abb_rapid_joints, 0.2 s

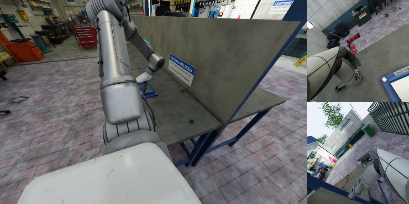R joints 82 45 -26 115 -127 79 -49, 581 37 498, 32 92 -22, 93 -35 -11, 104, tips 9 -10 133, 25 112 135, 7 113 135, -11 113 131. L joints 3 129 -57 94 -60 81 -22, 193 691 116, -2 5 -100, 99 10 -1, 32, tips 15 -27 133, 25 -75 135, 7 -76 134, -11 -43 70. Torso joints 627. Base. Head 71 40. Camera 81 82 535, 24 72 -65, 95 -32 0
T_ROB_R: MoveAbsJ [82.0,45.1,-25.8,114.7,-127.0,78.7,-48.7], vmax, fine, tool0;
T_ROB_R: g_MoveTo 103.7;
T_ROB_R: Set_thumb [8.8,-10.0,133.1];
T_ROB_R: Set_index [24.9,112.3,134.9];
T_ROB_R: Set_middle [6.5,112.7,135.3];
T_ROB_R: Set_ring [-11.4,113.1,131.3];
T_ROB_L: MoveAbsJ [3.0,129.2,-56.6,94.1,-60.3,81.1,-21.5], vmax, fine, tool0;
T_ROB_L: g_MoveTo 32.0;
T_ROB_L: Set_thumb [14.8,-27.4,133.3];
T_ROB_L: Set_index [25.2,-75.2,134.7];
T_ROB_L: Set_middle [6.6,-76.0,134.5];
T_ROB_L: Set_ring [-10.7,-43.4,70.5];
Set_torso [627.1];
Set_base [0.0,0.0,0.0];
Set_head [71.3,40.4];

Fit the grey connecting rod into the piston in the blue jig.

T_ROB_L: MoveAbsJ [6.2,132.5,-62.9,101.6,-53.7,78.1,-25.3], vmax, fine, tool0;
T_ROB_L: g_MoveTo 37.1;
T_ROB_L: Set_thumb [14.0,-23.7,134.3];
T_ROB_L: Set_index [25.5,-77.1,135.4];
T_ROB_L: Set_middle [6.6,-77.2,135.5];
T_ROB_L: Set_ring [-10.6,-43.1,71.9];
Set_base [-0.1,0.0,0.0];
Set_head [71.2,40.4];
